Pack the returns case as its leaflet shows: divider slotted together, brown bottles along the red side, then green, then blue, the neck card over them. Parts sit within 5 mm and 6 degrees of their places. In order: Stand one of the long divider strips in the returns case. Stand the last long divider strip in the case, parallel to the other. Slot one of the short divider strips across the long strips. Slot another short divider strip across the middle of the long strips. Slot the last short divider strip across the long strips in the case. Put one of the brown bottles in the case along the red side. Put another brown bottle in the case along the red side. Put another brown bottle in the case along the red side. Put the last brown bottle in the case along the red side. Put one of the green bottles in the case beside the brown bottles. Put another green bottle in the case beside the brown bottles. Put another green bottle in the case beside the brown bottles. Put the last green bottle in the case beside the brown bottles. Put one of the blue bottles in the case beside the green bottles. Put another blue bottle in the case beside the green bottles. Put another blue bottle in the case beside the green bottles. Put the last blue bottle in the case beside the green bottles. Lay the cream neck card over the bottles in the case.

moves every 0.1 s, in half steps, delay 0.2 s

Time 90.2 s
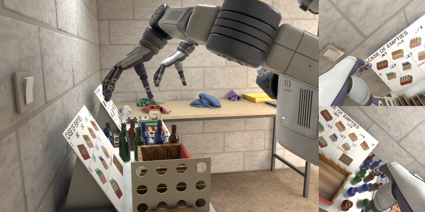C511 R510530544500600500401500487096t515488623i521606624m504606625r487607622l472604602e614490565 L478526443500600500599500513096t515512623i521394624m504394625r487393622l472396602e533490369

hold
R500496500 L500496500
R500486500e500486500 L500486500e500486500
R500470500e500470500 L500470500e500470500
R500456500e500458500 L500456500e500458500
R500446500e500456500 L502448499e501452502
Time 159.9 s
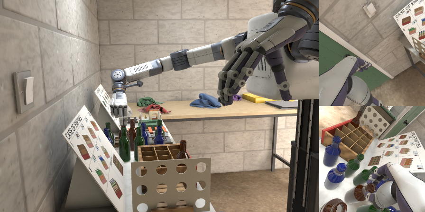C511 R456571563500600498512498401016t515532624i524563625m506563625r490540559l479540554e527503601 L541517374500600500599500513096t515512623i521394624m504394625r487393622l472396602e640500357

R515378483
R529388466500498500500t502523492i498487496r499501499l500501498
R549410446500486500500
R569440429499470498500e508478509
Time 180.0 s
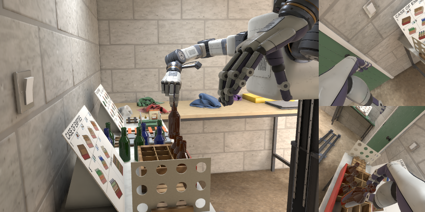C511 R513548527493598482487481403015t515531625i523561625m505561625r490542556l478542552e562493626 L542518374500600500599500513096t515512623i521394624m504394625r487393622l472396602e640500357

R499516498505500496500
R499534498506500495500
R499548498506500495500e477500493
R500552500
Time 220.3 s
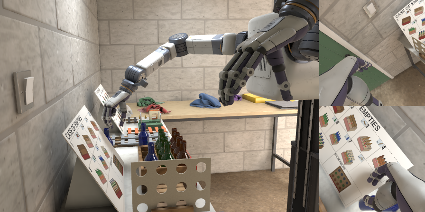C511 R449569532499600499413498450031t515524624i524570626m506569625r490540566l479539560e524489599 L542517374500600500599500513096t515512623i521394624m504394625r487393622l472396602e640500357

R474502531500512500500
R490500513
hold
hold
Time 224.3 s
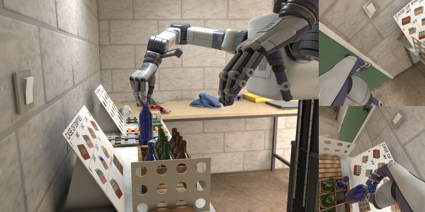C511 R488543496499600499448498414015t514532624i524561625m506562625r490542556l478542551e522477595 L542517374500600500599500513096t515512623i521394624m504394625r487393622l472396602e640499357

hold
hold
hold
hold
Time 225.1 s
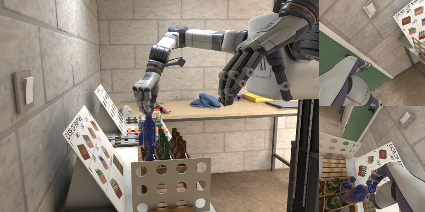C511 R489550495499600498449498414015t514532624i524561625m506562625r490542556l478542551e521481594 L542517374500600500599500513096t515512623i521394624m504394625r487393622l472396602e640499357

R500564500
R500574500e490540488
R501578502e490540488
R500572500
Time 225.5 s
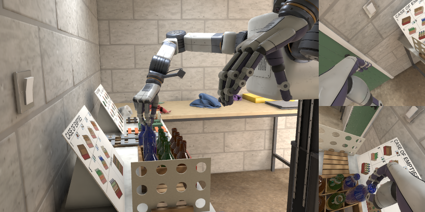C511 R489562495500600498449498414015t514532624i524561625m505562625r490542556l478542551e519488592 L542517374500600500599500513096t515512623i521394624m504394625r487393622l472396602e640500357

R500550500i497487495r500501500
R500528500t502518494i498490496m500491496
R500510500t501506498i500497499m500497499r499500500
Rt500499500i501501500m500501500r500499500
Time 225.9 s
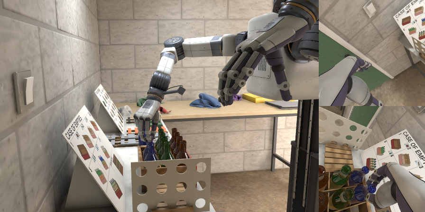C511 R489575495500600498449498414015t514532624i523561625m505562625r490543556l478542551e518494591 L542517374500600500599500513096t515512623i521394624m504394625r487393622l472396602e640500357

R501502502t500497500i500503500m500503500
Rt500496500i500505500m500505500
R500502500t500494500i500508500m500507500r500499504l501498502
Rt501496500i500506500l500499503
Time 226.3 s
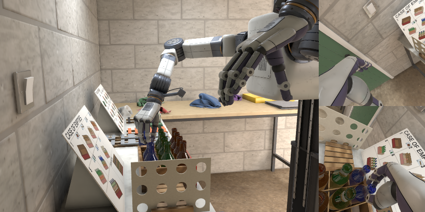C511 R489576495499600498449498414020t514529624i524563625m506564625r490542556l478542551e518495591 L542517374500600500599500513096t515512623i521394624m504394625r487393622l472396602e640500357

Rm501502500r500499507l501498506
R501488502i499500500l500499503
R500470503r500499504l501498503
R496448521r500500502l500499503
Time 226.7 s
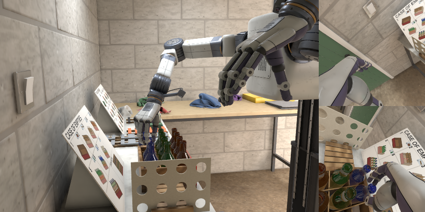C511 R489576495499600498449498414031t515524624i524570625m506570625r490541562l479540556e518495591 L542517374500600500599500513096t515512623i521394624m504394625r487393622l472396602e640500357

R491434553500496500500r500500502
R487444590500494500500e553446566
R485476615500494500500
R483504629500494500500
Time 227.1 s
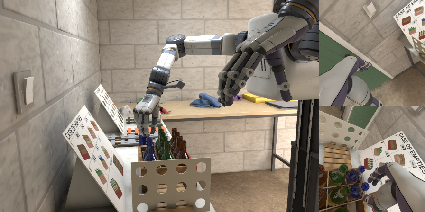C511 R488567500499600498450498413030t515524624i523569625m507570625r490540565l478539559e522488596 L542518374500600500599500513096t515512623i521394624m504394625r487393622l472396602e640500357

R481516630502492499500
R480516632502492499500
R480516629500492500500
R482516627500492500500
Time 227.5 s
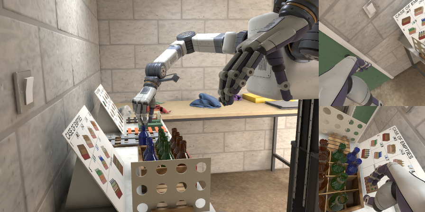C511 R484565528499600498455498411030t515524624i523569625m507570625r490540566l478539559e540487614 L542517374500600500599500513096t515512623i521394624m504394625r487393622l472396602e640499357

R482516627500492500500e552516533
R485512609500492500500e538506521
R488510581
R494506546503496500500
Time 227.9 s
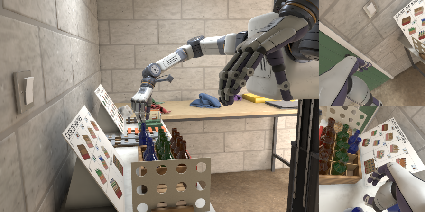C511 R480568554499600498459498409030t515524624i523569625m507570625r490540566l478539559e552491621 L542517374500600500599500513096t515512623i521394624m504394625r487393622l472396602e640499357

R497502518
hold
hold
hold
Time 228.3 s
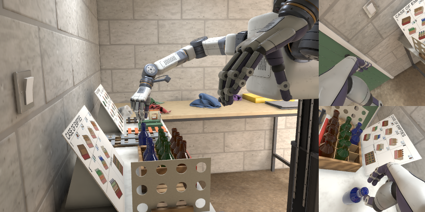C511 R479570563499600498461498408030t515524624i523569625m507570625r490540566l478539559e553491622 L542517374500600500599500513096t515512623i521394624m504394625r487393622l472396602e640499357

R499510498
R497520500
R498532501
R500536500t500504500i500495500m500495500
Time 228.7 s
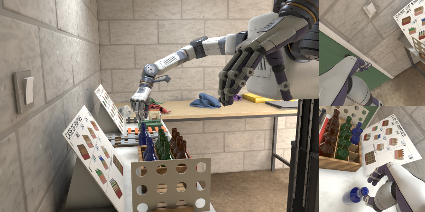C511 R479571563499600499461499408030t515524624i523569625m507570625r490540566l478539559e552492622 L542517374500600500599500513096t515512623i521394624m504394625r487393622l472396602e640499357

R500534500
R500526500t500504500i500495500m500495500
R500516500t500503500i500495500m500495500
R500506500t500503500i500495500m500495500
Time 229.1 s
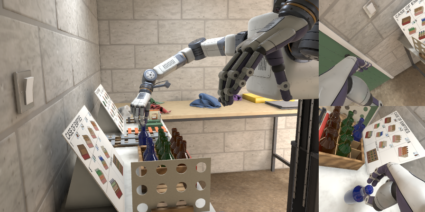C511 R479578563499600499461499408023t515527624i523565625m507565625r490540566l478539559e550494621 L542517374500600500599500513096t515512623i521394624m504394625r487393622l472396602e640499357

R500502500t500499500i501500500m500495500
Rt500508498i500497499m500497499
Rt502519494i499493497m499494496r500500497l501501498
Rt502523493i498490497m499492496
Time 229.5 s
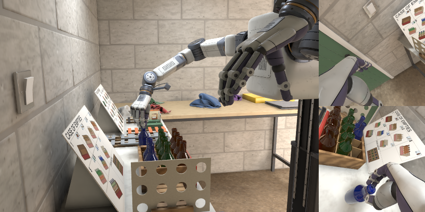C511 R479579563499600499461499408019t515528624i524562625m507561626r490540566l478539559e550494621 L542517374500600500599500513096t515512623i521394624m504394625r487393622l472396602e640499357

R500502500t501516495i498492497m499493496r500500497l501501497
Rt501516495i498491497m500492497r500500497
Rt501517495m500491497l500500498
R500500500r500500497l500500498
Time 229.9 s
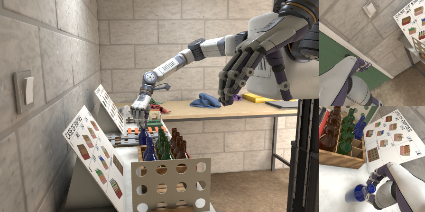C511 R479579563499600499461499408016t515531624i523561625m506562625r490540562l479540556e550494621 L542517374500600500599500513096t515512623i521394624m504394625r487393622l472396602e640499357

R500496500t501518494m500491496r500500497l500500498
R500482500t502520494i499490497m500490496l500501498
R499458498r500501497l500501498
R499422493t501521493i498489497l500501498
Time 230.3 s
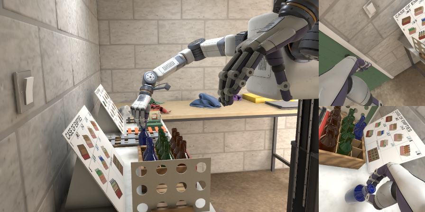C511 R479578563500600499461499408016t515531624i524561625m507562625r491540559l479540553e551494621 L542517374500600500599500513096t515512623i521394624m504394625r487393622l472396602e640499357

R503392482t501522492i498489496m499489495
R507386458500502500500t501523491i498488495m499488494r499501499l500501499e514470504
R512398432500504500500e497466497
R512428403500508500500i498488496r499502499
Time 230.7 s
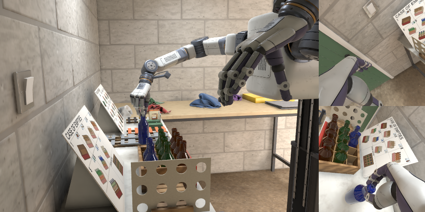C511 R480559559499600499461498408015t515531624i524561625m506562625r490541557l478541551e555490623 L542517374500600500599500513096t515512623i521394624m504394625r487393622l472396602e640499357

R514456383499510498500
R518480375499510498500
R520492371500508500500e431474455
R521498373500508500500e425470445
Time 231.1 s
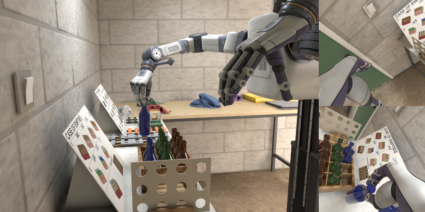C511 R483548537499600499455499411015t515531624i524561625m507561625r490543556l478542551e547484618 L542517374500600500599500513096t515512623i521394624m504394625r487393622l472396602e640500357

R519500380499508498500e427472441
R516500405497508500500e443480448
R510500436
R506500472
